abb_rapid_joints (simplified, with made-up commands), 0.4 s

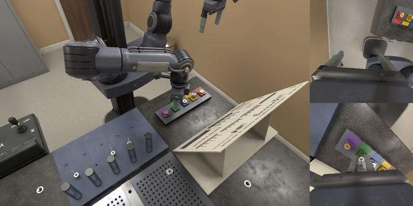R joints 15 53 56 99 -61 76 -152, 450 -60 63, 0 0 -100, -60 80 0, 23. L joints -13 -10 -11 109 -22 83 5, 311 301 239, 0 0 -100, 0 -100 0, 110. Torso joints 495. Base. Camera 762 -464 664, -48 43 -77, 67 74 0
T_ROB_R: MoveAbsJ [14.9,53.1,56.5,98.9,-61.5,75.8,-152.1], v10, fine, tool0;
T_ROB_R: g_MoveTo 22.5;
T_ROB_L: MoveAbsJ [-13.1,-10.3,-11.3,108.9,-22.3,82.6,5.1], v10, fine, tool0;
T_ROB_L: g_MoveTo 110.0;
Set_torso [494.7];
Set_base [0.0,0.0,0.0];

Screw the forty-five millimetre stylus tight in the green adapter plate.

T_ROB_R: MoveAbsJ [14.9,53.1,56.5,98.9,-61.5,75.7,-152.0], v10, fine, tool0;
T_ROB_R: g_MoveTo 0.0;
